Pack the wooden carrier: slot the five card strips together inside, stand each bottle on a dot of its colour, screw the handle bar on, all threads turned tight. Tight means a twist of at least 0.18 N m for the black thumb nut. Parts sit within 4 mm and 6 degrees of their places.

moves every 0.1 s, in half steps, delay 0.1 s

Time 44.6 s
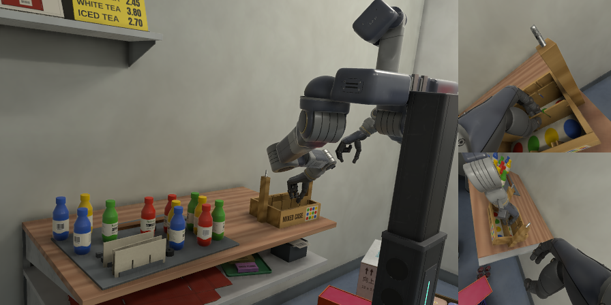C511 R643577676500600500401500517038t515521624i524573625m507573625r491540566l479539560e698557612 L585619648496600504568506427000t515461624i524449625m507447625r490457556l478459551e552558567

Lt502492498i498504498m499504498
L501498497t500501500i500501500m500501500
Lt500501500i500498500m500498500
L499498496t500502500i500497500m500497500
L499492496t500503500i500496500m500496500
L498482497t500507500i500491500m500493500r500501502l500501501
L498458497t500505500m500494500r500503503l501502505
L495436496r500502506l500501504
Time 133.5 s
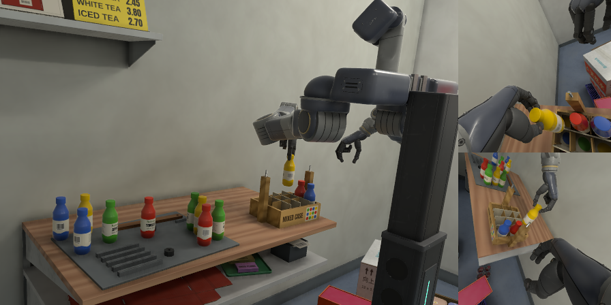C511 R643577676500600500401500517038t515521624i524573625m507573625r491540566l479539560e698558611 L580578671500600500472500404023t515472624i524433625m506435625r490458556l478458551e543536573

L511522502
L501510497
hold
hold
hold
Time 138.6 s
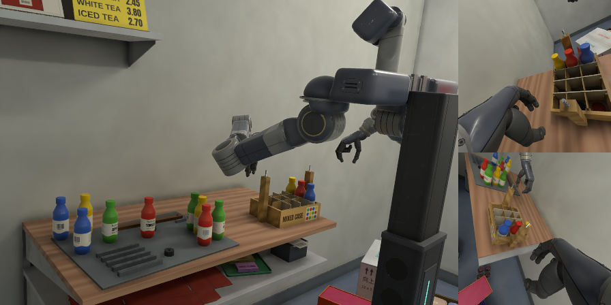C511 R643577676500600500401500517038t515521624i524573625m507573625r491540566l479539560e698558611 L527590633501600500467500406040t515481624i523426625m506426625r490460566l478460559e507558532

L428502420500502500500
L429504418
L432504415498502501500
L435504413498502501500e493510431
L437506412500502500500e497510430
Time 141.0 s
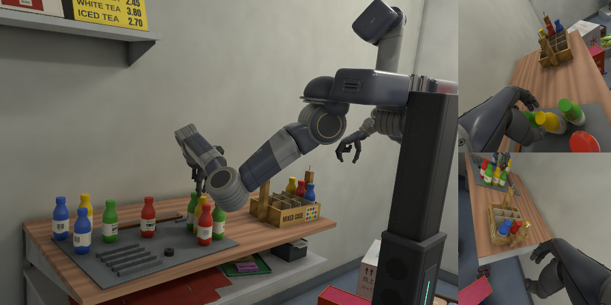C511 R643577676500600500401500517038t515521624i524573625m507573625r491540566l479539560e698558612 L488597579500600500464500407040t515481624i523426625m506426625r490460566l478460559e507568490

L498526501
L497532499t500495500i500505500m500504500
L499530498t500496500i500505500m500504500
L501518497t500496500i500505500m500504500
L501506497t500496500i500505500m500504500
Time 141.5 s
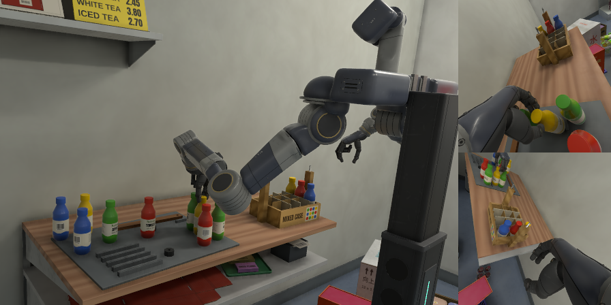C511 R643577676500600500401500517038t515521624i524573625m507573625r491540566l479539560e698558612 L487604580500600500464500407027t515475624i523433625m506432625r490460566l478460559e510570491

Lt500501500i500499500m500504500
Lt500501500i500499500m500504501
Lt500495499i500503499m500501500
L501500497t501489498i500507499m500502499r500500498l501500498
Li499506499r500500497
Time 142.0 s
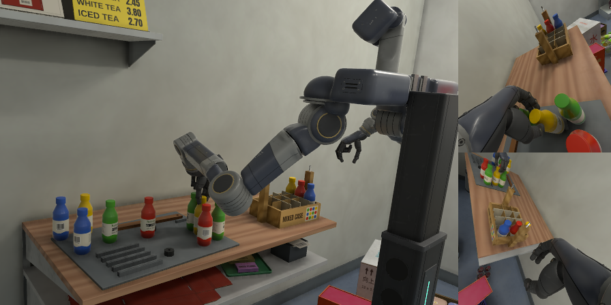C511 R643577676500600500401500517038t515521624i524573625m507573625r491540566l479539560e698558612 L487604580500600500464500407025t515474624i524434625m506435626r490460566l478460559e510570491

Lt500490498m500503498l501500497
L501494497t501489497i499506498m500504498r500500497
L501472497r500500497l500500498
L502440499i499507498r500500497l500500498
L502412499t501488497m500505498r500500497l500499498e469460504
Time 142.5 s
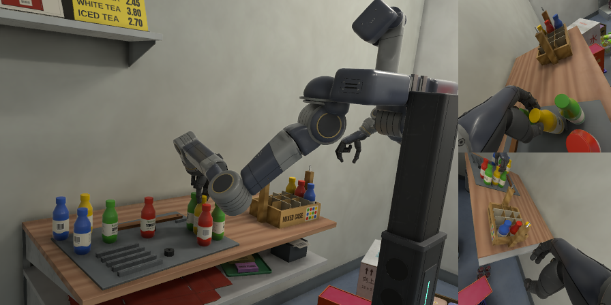C511 R643577676500600500401500517038t515521624i524573625m507573625r491540566l479539560e698558612 L487600580500600500464500407023t515472624i524434625m506434625r490460561l479460555e508568491

L502392499t501487497i499508498r500499497l500499498e463448505
L506386498t502486496m499506498r500499497l500499498e463446510
L516390502500498500500l500499498e467450512
L539402508500496500500r500499498l500499498e474458515
L566418516500496500500e481468518
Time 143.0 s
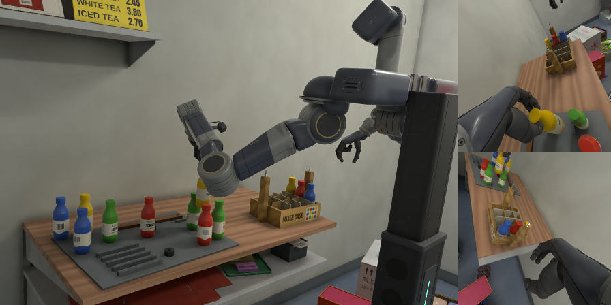C511 R643577676500600500401500517038t515521624i524573625m507573625r491540566l479539560e698558612 L490572581500600500465500406023t515472624i524434626m506435625r490459557l478459552e499555493

L586442522500494500500e487480523
L598460529500492500500i498509498r500498499e491488530
L601478534500492500500e494492538
L604490537501492497500e495492544
L603500540501492497500e496494553
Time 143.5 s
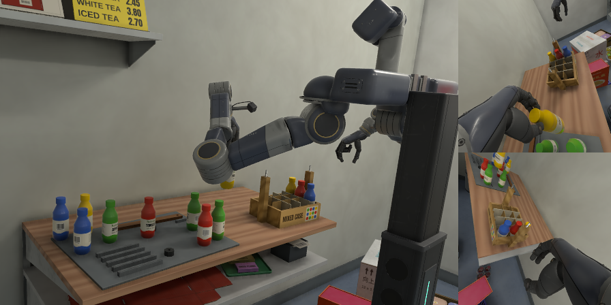C511 R643577676500600500401500517038t515521624i524573625m507573625r491540566l479539560e698558612 L514561589499600500470499404023t515472624i524434626m506435625r490457556l478458551e497551502

L601504544500492500500e499494563
L599508548500492500500e502490573
L598512550502492499500e509494575
L595516553502492499500e515494581
L593518554502492499500e519490583
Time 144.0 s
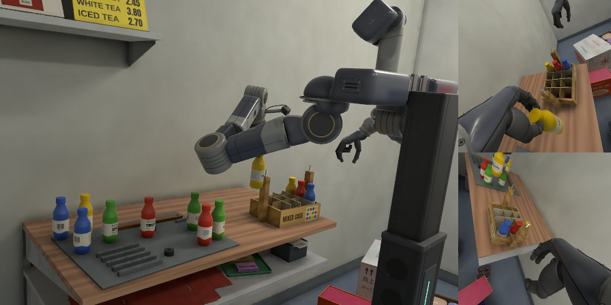C511 R643577676500600500401500517038t515521624i524573625m507573625r491540566l479539560e698558612 L542563602500600500478500403023t515472624i523434626m506435625r490457556l478458551e498549522

L590520556500490500500
L587522560500490500500
L584524562502492499500
L582524563503492501500
L580522567503492501500e556490578
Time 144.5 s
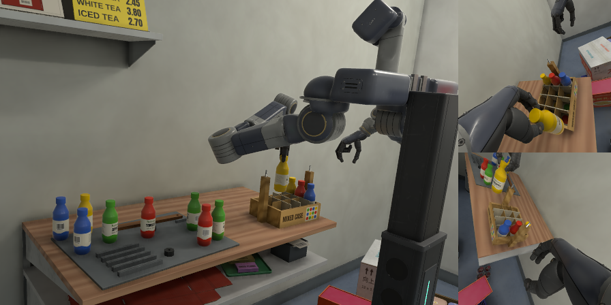C511 R643577676500600500401500517038t515521624i524573625m507573625r491540566l479539560e698558612 L566570619500600499486499401023t515472624i523434626m506435625r490457556l478458551e509547546

L577522569502492499500e561486575
L573524571500492500500e568488570
L570524569502492499500t500487496e572492562
L550526551e555500540
L525530527503498501500e531508518
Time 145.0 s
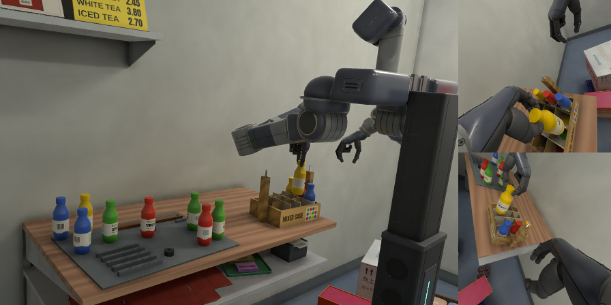C511 R643577676500600500401500517038t515521624i524573625m507573625r491540566l479539560e698558612 L586577639500600499493499400023t515472624i523434626m506435625r490457556l478458551e527545563

L506522508e512510504
L497510499e503504501
hold
hold
hold
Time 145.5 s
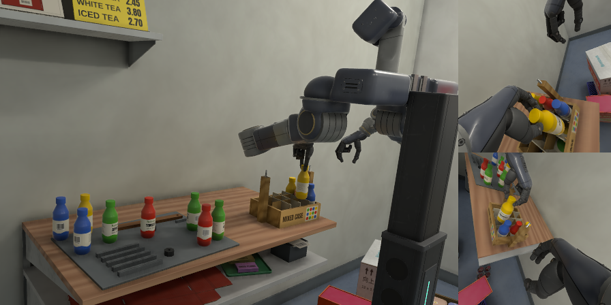C511 R643577676500600500401500517038t515521624i524573625m507573625r491540566l479539560e698558612 L588582641500600500493500400023t514472624i523434626m506435625r490457556l478458551e528546563

L503506498
L503514498t502487497
L502520496
L499522496
L498530497501498497500
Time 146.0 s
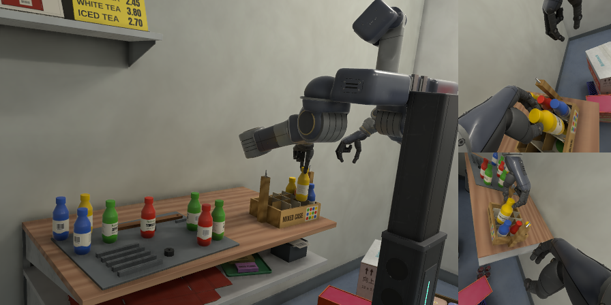C511 R643577676500600500401500517038t515521624i524573625m507573625r491540566l479539560e698558612 L589585641500600500493500400023t514472624i523434626m506435625r490457556l478458551e528549563

L497538495
L497544495501500497500
L494546494502500496500
L494544494502500496500e497522485
L497538495e498514489
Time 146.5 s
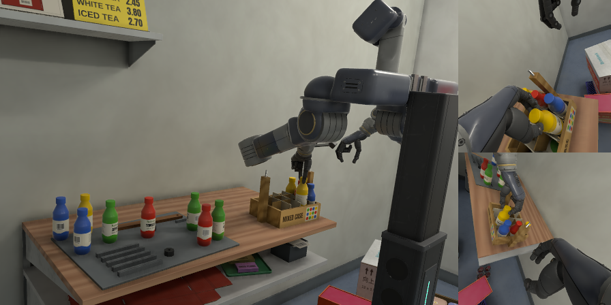C511 R643577676500600500401500517038t515521624i524573625m507573625r491540566l479539560e698558612 L588597641503600501494501400023t514472624i523434626m506435625r490457556l478458551e528556559

L498528497501500497500
L499520498
L499510498
hold
hold
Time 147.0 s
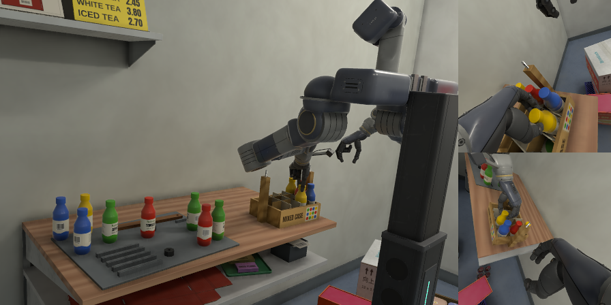C511 R643577676500600500401500517038t515521624i524573625m507573625r491540566l479539560e698558612 L588603641504600501494501400023t515473624i523435626m506435625r490457556l478458551e528558558

hold
Lt502490498i499507498m500504498
L499500496t500497499i500502499m500501499
Lt500501500i500499500m500499500
L499498496t500502500i500498500m500498500
L499492496t500503500i500497500m500497500
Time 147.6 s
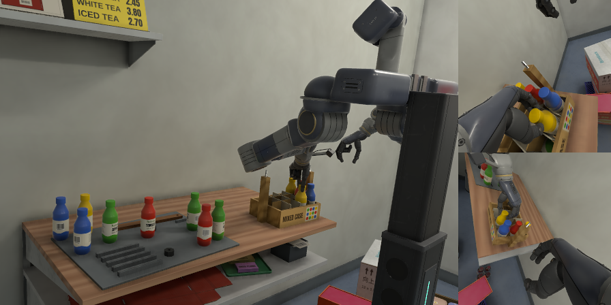C511 R643577676500600500401500517038t515521624i524573625m507573625r491540566l479539560e698558612 L588603641504600501494501400026t515474624i524433626m506434625r490457556l478458551e528558558

L498482497t500504500i500496500m500496500
L497460495t500506500i500492500m500493501r500502504l500502504
L493438490500498500500i500494500r500501504l500501503
L475426473500494500500r500502507l501502505e473470499
L454422456501488502500l501500503
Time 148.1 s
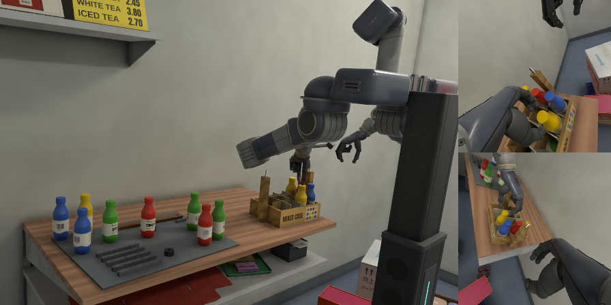C511 R643577676500600500401500517038t515521624i524573625m507573625r491540566l479539560e698558612 L585591639504600501496501400040t515481624i524425626m506426626r490459561l478460555e525553558

L435436442498484501500m501499500r499500503l500500503
L424456433498482501500i500501500r500500502l500500502
L415474429498480501500r500500502e447502442
L412484431498480501500l500500501e449504433
L408494434498480501500r500500501l500500501e454510427
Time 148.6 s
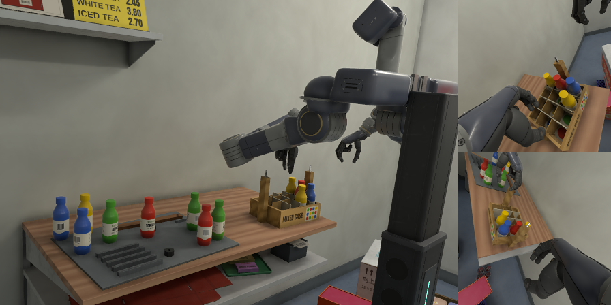C511 R643577676500600500401500517038t515521624i524573625m507573625r491540566l479539560e698558612 L564580622503600502513501401041t515481624i524425626m507425626r490459565l478460558e510553544

L408502436498478501500e461516423
L404506439498478501500e466516419
L404510441498478501500e474516417
L403512447498478501500l501501501e480516415
L400514451498480501500e486514418
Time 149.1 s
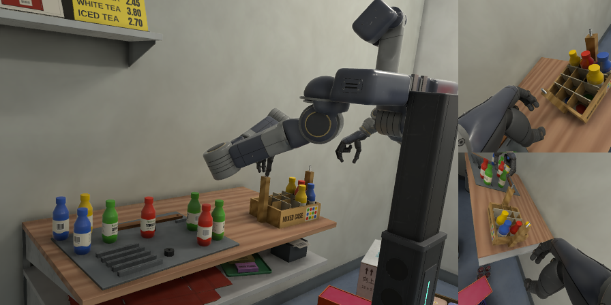C511 R643577676500600500401500517038t515521624i524573625m507573625r491540566l479539560e698558612 L538582607502600502533501406041t515481624i524426626m507425626r490459566l478461559e502557521

L400516454498480501500e491512422
L399518456498480501500e496510426
L397520460498478501500e501508432
L396522463498478501500e505508442
L397524467499480503500e506506451
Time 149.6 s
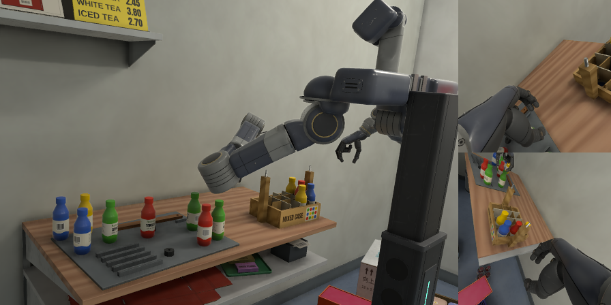C511 R643577676500600500401500517038t515521624i524573625m507573625r491540566l479539560e698558612 L510587596501600500551500414041t515481624i524426626m507425626r490460566l479461560e501560501

L396524470499480503500e506504458
L396524473500480500500e505502468
L398524476500480500500e503500479
L421528482499484503500
L449528488499490503500
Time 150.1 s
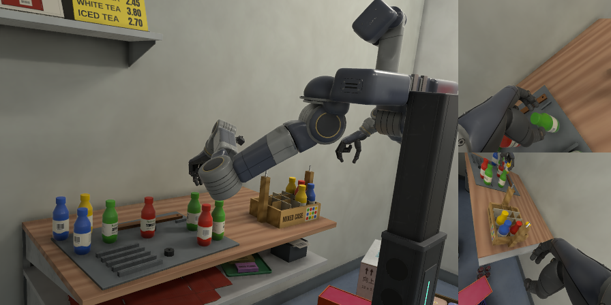C511 R643577676500600500401500517038t515521624i524573625m507573625r491540566l479539560e698558612 L483594590500600500565500424041t515481624i524426626m507425626r490460566l479461560e503561493

L477520494
hold
hold
hold
hold
L499512498t500496500i500505500m500505500
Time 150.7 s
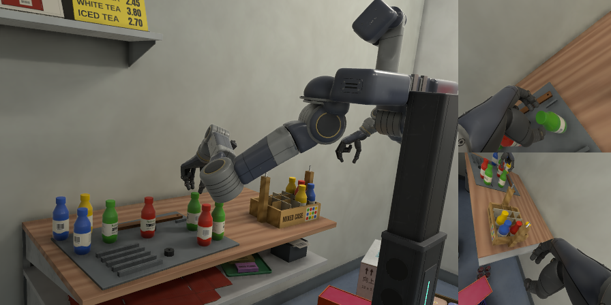C511 R643577676500600500401500517038t515521624i524573625m507573625r491540566l479539560e698558612 L480597589500600500567500426041t515481624i524426626m507425626r490460566l479461560e503562492

L497524499t500495500i500506500m500506500
L499530498i500506500m500506500
L501528497t500496500i500506500m500506500
L501518497t500496500i500506500m500506500
L501508497t500496500i500507499m500506499
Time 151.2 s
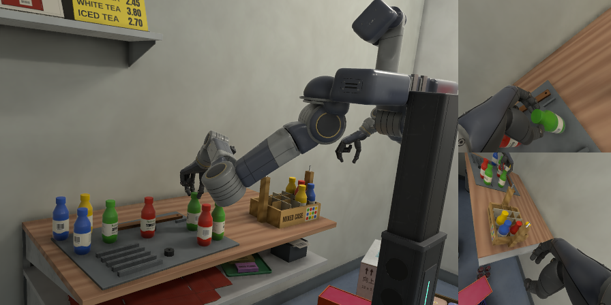C511 R643577676500600500401500517038t515521624i524573625m507573625r491540566l479539560e698558612 L480604589500600500567500426027t515475624i524434626m507434626r490460566l479461560e506565492

Lt500501500i500501499m500506499
Lt501495499i499503499m500502499l500500499
Lt501488497i499505498m499503498r500500497l500500498
Lt502483496i499507498m499505498l501500497
Lt501487497m500505498r500500497
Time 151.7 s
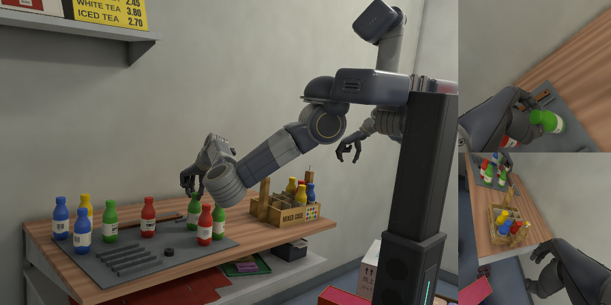C511 R643577676500600500401500517038t515521624i524573625m507573625r491540566l479539560e698558612 L480604589500600500567500426023t515474624i524436625m506436625r490460564l479461558e506566492

Lr500500497l501499497
L501496497t501486497i499508498m500506498r500500497
L501480497r500500497l500500498
L503460501r500500497l500500498e484480505
L510444519502504499500l500500498e476468521
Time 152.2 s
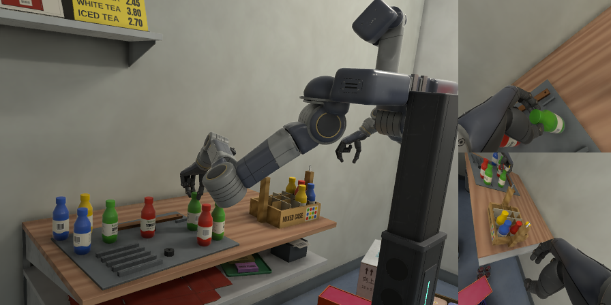C511 R643577676500600500401500517038t515521624i524573625m507573625r491540566l479539560e698558612 L480602589500600499567500426023t515474624i524436625m506436625r490460560l479461554e504564492

L522436541502508499500
L535444561500512500500r499499498l500499498
L546456577500518500500
L555466586501520502500e485470579
L558472584501520502500r500498499l500499499e492470579
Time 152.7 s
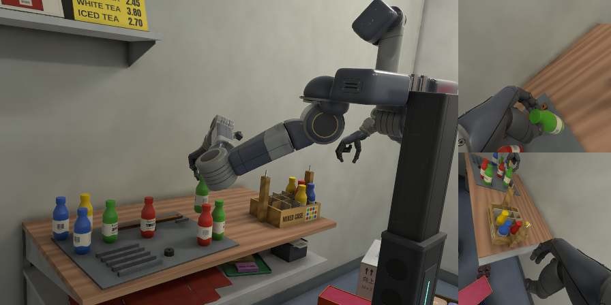C511 R643577676500600500401500517038t515521624i524573625m507573625r491540566l479539560e698558612 L489588605500600500558500418023t515474624i524436625m506436625r490459557l479460551e498555509

L565476580500522500500e500474577
L570478576502522499500e506478575
L573482571502522499500e512482573
L577482569503522501500e516480571
L581484564501524502500e521482568
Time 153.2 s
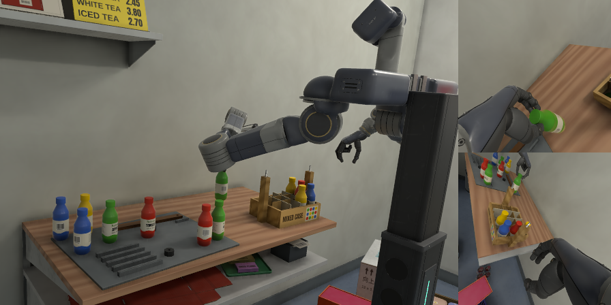C511 R643577676500600500401500517038t515521624i524573625m507573625r491540566l479539560e698558611 L507583627500600500540499408023t515474624i524436625m506436625r490457556l478459551e501549529

L585486559500524500500e525484567
L590488553502522499500e529484565
L591488548502522499500e531488558
L596488540502522499500e535488556
L598490536502522499500e535488553
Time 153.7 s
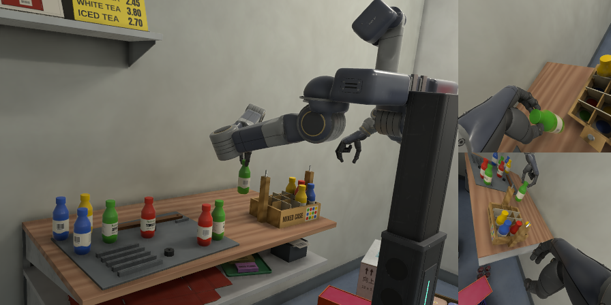C511 R643577676500600500401500517038t515521624i524573625m507573625r491540566l479539560e698558611 L531580643500600500519500402023t515474624i524436625m506436625r490457556l478459551e509545546

L601490529501524502500
L602490524500524500500
L603490518502522499500
L604492513502520499500e545492542
L605492507500520500500e546488541
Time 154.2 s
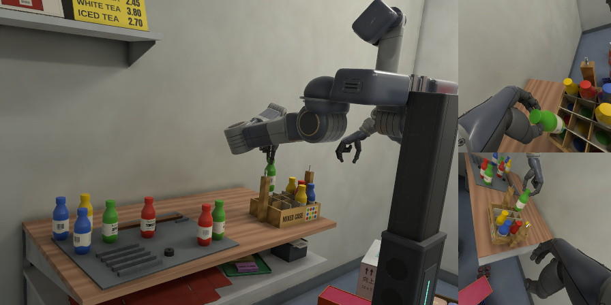C511 R643577676500600500401500517038t515521624i524573625m507573625r491540566l479539560e698558612 L557579650500600500500500400023t515474624i524436625m506436625r490457556l478459551e517543557

L600496503500520500500e542488535
L572508500502514499500
L539518498502508499500
L514518496t503486496
L502508496
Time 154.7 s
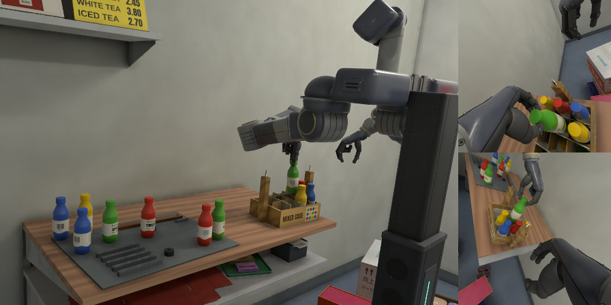C511 R643577676500600500401500517038t515521624i524573625m507573625r491540566l479539560e698558611 L579581652500600500485500401023t515474624i524436625m506436625r490457556l478459551e527543564

L499500496
hold
hold
hold
L499504498
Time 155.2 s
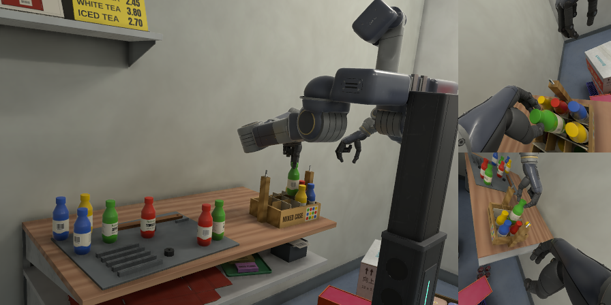C511 R643577676500600500401500517038t515521624i524573625m507573625r491540566l479539560e698558611 L579582652500600500485500401023t516474624i524435625m506436625r490457556l478459551e527543564

L497512499
L497518499
L499522498
L501530497t501486497
L501538497
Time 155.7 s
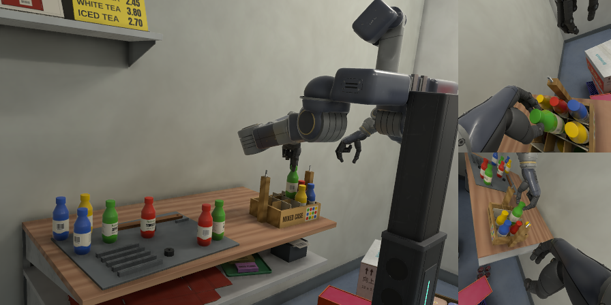C511 R643577676500600500401500517038t515521624i524573625m507573625r491540566l479539560e698558611 L579587653500600500485500401023t516474624i524435625m506436625r490457556l478459551e528546563

L499546496
L501546497500500500500
L499544498498500501500
L499538498e507508500
L501530497
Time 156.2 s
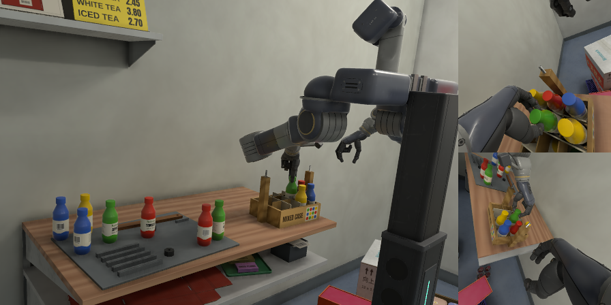C511 R643577676500600500401500517038t515521624i524573625m507573625r491540566l479539560e698558611 L579600653500600499485499401023t515474624i524436625m506436625r490457556l478459551e530551562

L501518497
L501508494
L499502496
hold
hold
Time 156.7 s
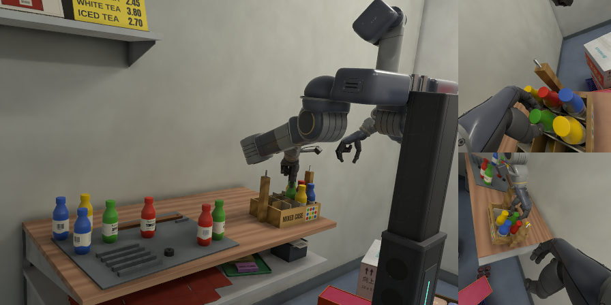C511 R643577676500600500401500517038t515521624i524573625m507573625r491540566l479539560e698558611 L579603653500600499485499401023t515474624i524436625m506436625r490457556l478459551e530552562

Lt501489497i499506498m500504498
L499500496t500496499i500502499m500502499
Lt500501500i500499500m500499500
L499498496t500502500i500498500m500498500
L499492496t500503500i500497500m500497500
L498482497t500504500i500496500m500496500
L497460495t500506500i500492500m500491500r500500503l500500503
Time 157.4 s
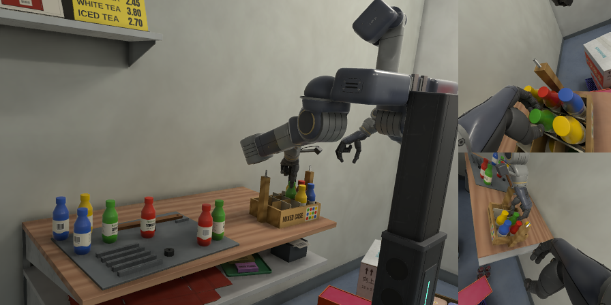C511 R643577676500600500401500517038t515521624i524573625m507573625r491540566l479539560e698558612 L579602653500600499485499401029t515477624i524432625m507433625r490457556l478459551e530552562

L491438489500498500500t500504500r500501504l500501503
L470424477500494500500i499496500r500502507l501502506
L449422462500490500500r500501504l500501504e452472479
L431434450500486500500r500499503l500500503e441476465
L420450440500484500500r500500502l500500502
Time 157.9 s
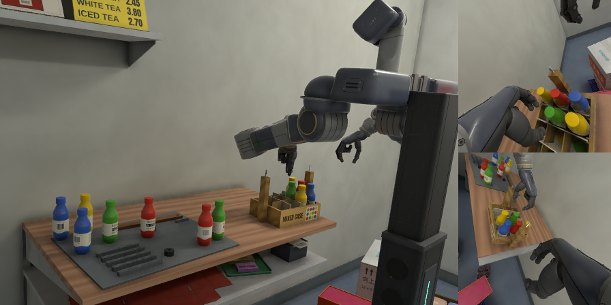C511 R643577676500600500401500517038t515521624i524573625m507573625r491540566l479539560e698558611 L571585647500600500490500400041t515481624i524425625m507425625r490459563l478460557e519546557

L414464435499484498500
L411474434499484498500
L411482434498482501500r500501501l501500501e450504432
L411486434498482501500e454502430
L408492434500484500500r500501501e460506426
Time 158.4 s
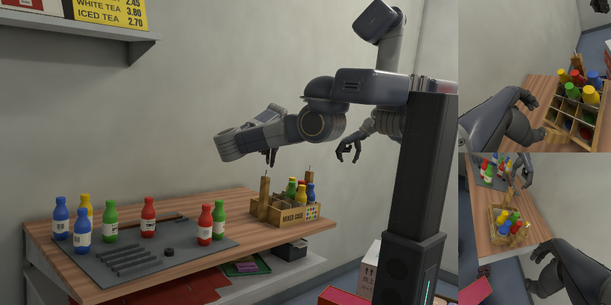C511 R643577676500600500401500517038t515521624i524573625m507573625r491540566l479539560e698558611 L549577632500600500505500400042t515482624i524425625m507425625r490459565l478461559e507547543

L408496434500484500500r500500501e467512421
L410498433500482500500e474514421
L410498433498482501500e480512422
L408500434498482501500e485510423
L409504435500482500500e490510423
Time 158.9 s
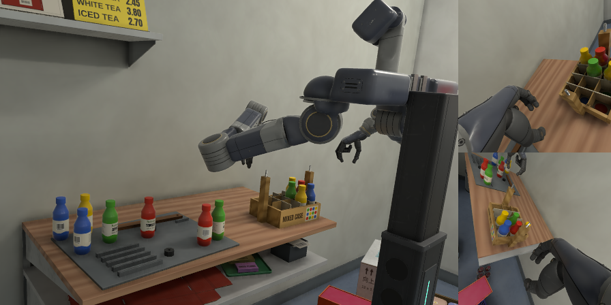C511 R643577676500600500401500517038t515521624i524573625m507573625r491540566l479539560e698557611 L522576613500600500523500403042t515482624i524425625m507425625r490460566l479460559e498551516

L411506434500482500500e495512424
L410506433500484500500e500510428
L408506434500482500500e505510427
L409508435500482500500e509510437
L411510434498482501500e512508442
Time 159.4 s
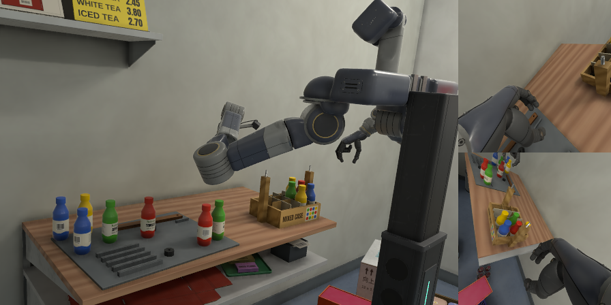C511 R643577676500600500401500517038t515521624i524573625m507573625r491540566l479539560e698558612 L497578595501600500539500408042t515482624i524425625m507425625r490460566l479460559e498554496

L411512434498482501500e512506446
L409512435500484500500e513506451
L409512435500484500500e513506455
L411512434500482500500e512504461
L411512434501482502500e511500466
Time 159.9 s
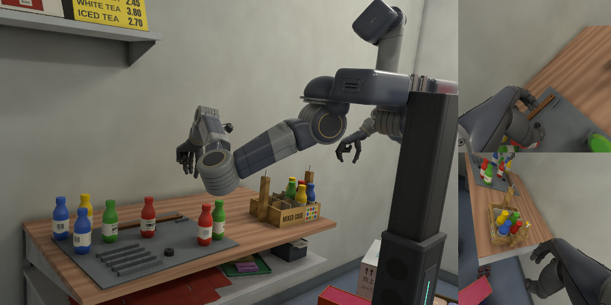C511 R643577676500600500401500517038t515521624i524573625m507573625r491540566l479539560e698558612 L472582578501600500553500415042t515482624i524425625m507425625r490460566l479460559e502556482

L411514434501482502500
L411514434500482500500
L412514436498482501500
L411514434499482503500e499492488
L411516434501484502500e497488492
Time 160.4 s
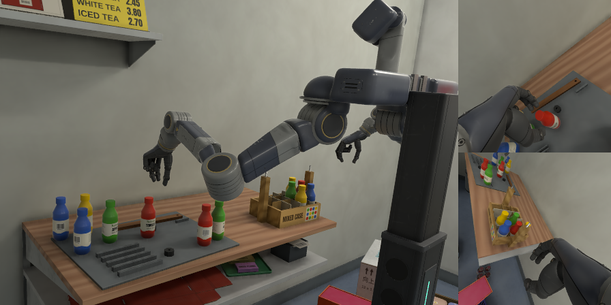C511 R643577676500600500401500517038t515521624i524573625m507573625r491540566l479539560e698558612 L448586561500600500567500425042t515482624i524425625m507425625r490460566l479460559e504556477

L411514434500484500500e494488499
L412514436500482500500e492486506
L413516438501482502500e488486510
L412514436499482503500e484482515
L412516436499482503500e479478523
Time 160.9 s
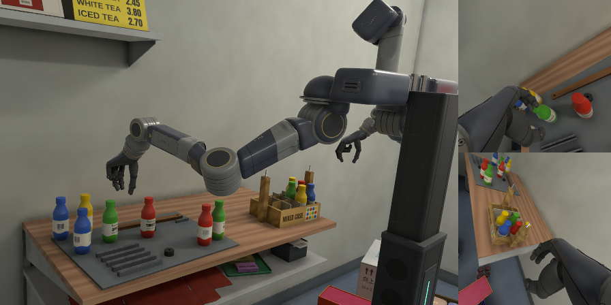C511 R643577676500600500401500517038t515521624i524573625m507573625r491540566l479539560e698558612 L423590543501600500578500437042t515482624i524425625m507425625r490460566l479460559e501552478

L412514436501482502500
L417516440500484500500
L439522454498488501500
L462526472499492503500
L484516487
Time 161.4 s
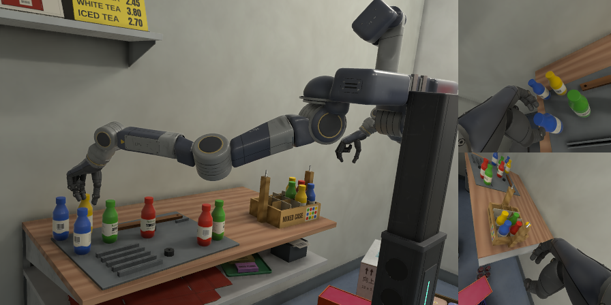C511 R643577676500600500401500517038t515521624i524573625m507573625r491540566l479539560e698558612 L402596529501600500586499449042t515482624i524425625m507425625r490460566l479460559e496546488

hold
L502498499
hold
hold
hold
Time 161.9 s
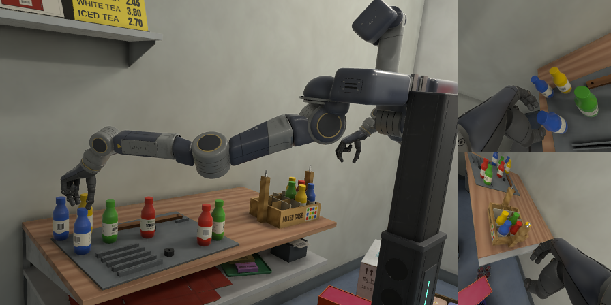C511 R643577676500600500401500517038t515521624i524573625m507573625r491540566l479539560e698558612 L401597528500600500586500449042t515482624i524425625m507425625r490460566l479460559e496546489

hold
L504498499
L504498499
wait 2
L503512501t500495500i500505500m500505500
L503524501
